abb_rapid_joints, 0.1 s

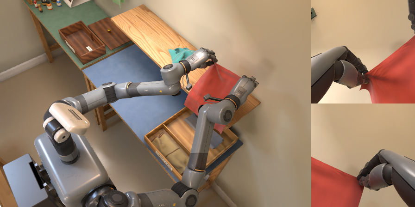R joints 58 29 -22 87 6 -44 40, 788 -117 1410, 81 18 -55, 55 8 83, 0, tips 15 45 123, 24 51 125, 6 51 127, -13 47 121. L joints 59 27 -32 89 -12 -53 60, 768 69 1385, 84 -8 -54, -55 -2 -84, 0, tips 16 -39 125, 24 -55 126, 6 -52 127, -13 -48 121. Torso joints 759. Base. Camera 42 -456 2259, 36 44 -82, 82 -57 5
T_ROB_R: MoveAbsJ [58.3,29.1,-21.5,87.5,6.1,-44.1,39.8], vmax, fine, tool0;
T_ROB_R: g_MoveTo 0.0;
T_ROB_R: Set_thumb [15.4,45.5,123.0];
T_ROB_R: Set_index [23.8,51.3,124.7];
T_ROB_R: Set_middle [5.6,51.3,127.0];
T_ROB_R: Set_ring [-12.6,47.3,121.3];
T_ROB_L: MoveAbsJ [58.7,27.3,-32.0,89.2,-12.1,-53.4,59.9], vmax, fine, tool0;
T_ROB_L: g_MoveTo 0.0;
T_ROB_L: Set_thumb [16.4,-39.4,124.7];
T_ROB_L: Set_index [24.2,-55.1,125.6];
T_ROB_L: Set_middle [5.6,-52.5,126.7];
T_ROB_L: Set_ring [-12.6,-47.7,121.0];
Set_torso [758.7];
Set_base [0.0,0.0,0.0];

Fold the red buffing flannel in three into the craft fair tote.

T_ROB_R: MoveAbsJ [60.3,27.7,-22.2,81.9,6.1,-41.2,39.4], vmax, fine, tool0;
T_ROB_R: Set_thumb [21.8,76.2,106.6];
T_ROB_R: Set_index [22.7,32.9,115.7];
T_ROB_R: Set_middle [5.6,37.5,119.2];
T_ROB_R: Set_ring [-12.1,47.3,121.3];
T_ROB_L: MoveAbsJ [60.1,26.4,-32.2,84.3,-11.9,-50.5,60.0], vmax, fine, tool0;
T_ROB_L: g_MoveTo 0.4;
T_ROB_L: Set_thumb [22.1,-75.4,106.2];
T_ROB_L: Set_index [21.9,-33.4,115.4];
T_ROB_L: Set_middle [5.6,-38.6,119.1];
T_ROB_L: Set_ring [-13.1,-48.4,121.0];
